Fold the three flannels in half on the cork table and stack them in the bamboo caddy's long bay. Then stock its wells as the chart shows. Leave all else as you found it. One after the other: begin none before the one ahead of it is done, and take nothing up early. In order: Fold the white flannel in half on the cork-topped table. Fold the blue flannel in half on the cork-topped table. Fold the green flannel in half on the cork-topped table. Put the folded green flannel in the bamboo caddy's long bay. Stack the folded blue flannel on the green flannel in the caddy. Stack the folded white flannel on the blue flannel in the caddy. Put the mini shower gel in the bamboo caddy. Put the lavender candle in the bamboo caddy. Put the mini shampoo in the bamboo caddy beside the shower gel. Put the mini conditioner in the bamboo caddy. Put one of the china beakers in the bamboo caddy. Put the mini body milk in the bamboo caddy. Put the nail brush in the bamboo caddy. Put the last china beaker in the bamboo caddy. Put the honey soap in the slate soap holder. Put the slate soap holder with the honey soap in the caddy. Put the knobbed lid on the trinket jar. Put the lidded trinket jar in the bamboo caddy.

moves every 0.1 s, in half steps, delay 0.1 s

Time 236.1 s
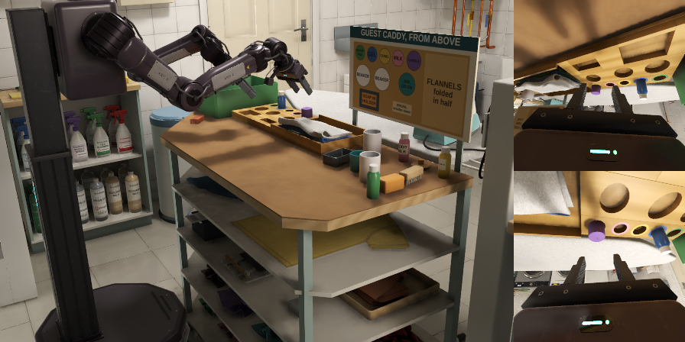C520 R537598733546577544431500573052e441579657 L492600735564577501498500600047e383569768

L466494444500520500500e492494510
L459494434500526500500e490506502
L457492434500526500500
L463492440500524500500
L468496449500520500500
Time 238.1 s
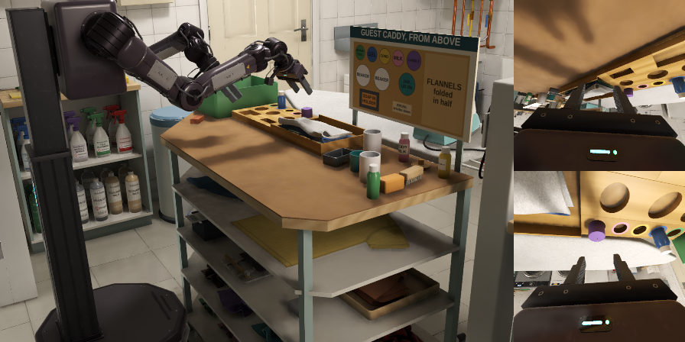C520 R537598733546577544431500573052e441579657 L479598714562576483527500596053e380570769

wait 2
Re510498492
Re517500485
L500498498
Re510496494
hold
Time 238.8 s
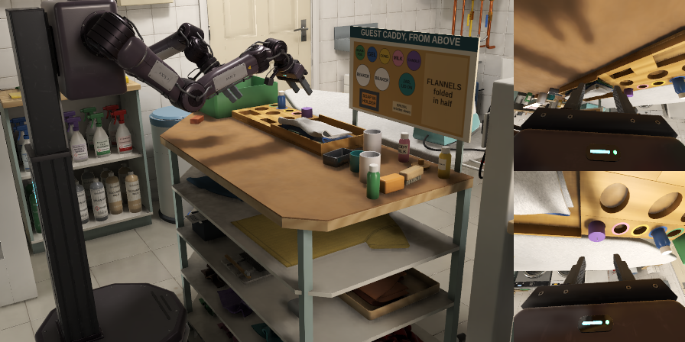C520 R537598733547577544431500573052e443580654 L479598714562576483527500596053e380571769

hold
R498498498
hold
hold
B500496500
B500491500
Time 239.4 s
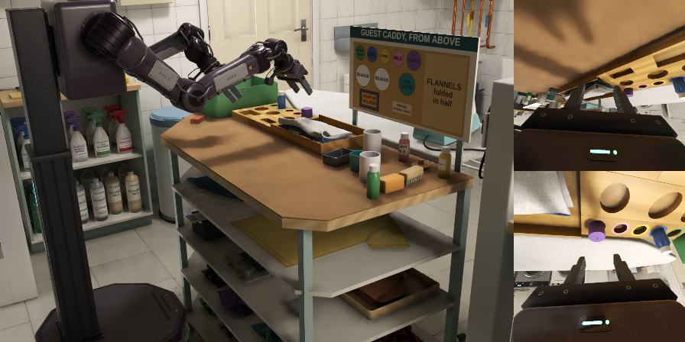C520 R538598733547577544431500573052e444580653 L479598714562576483527500596053e381571768

B499484500
B499478500
B499472501
B499466501
B499461501
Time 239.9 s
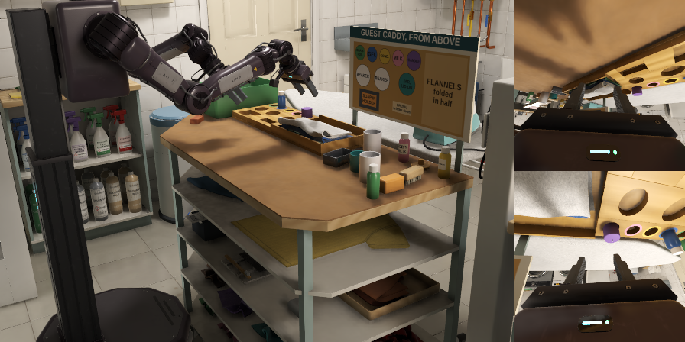C520 R542598723546577544431500573052e448580645 L484598704562576483527500596053e385571760

B499456501
B498451501
B498446501
B498442501
B498439502
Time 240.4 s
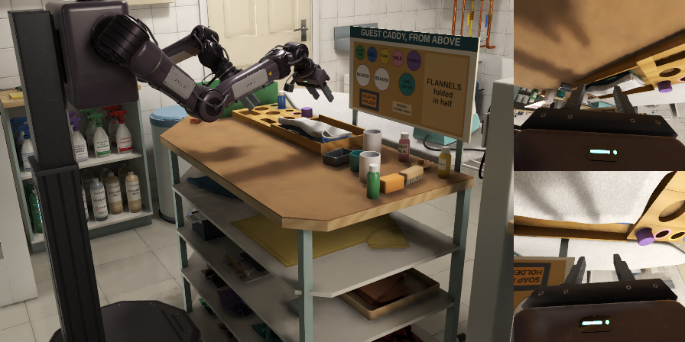C520 R556598697546577544431500572052e462580617 L497598678562576483526500597053e398571732

B498437502
B498434501
B498432501
B498431502
B498430502
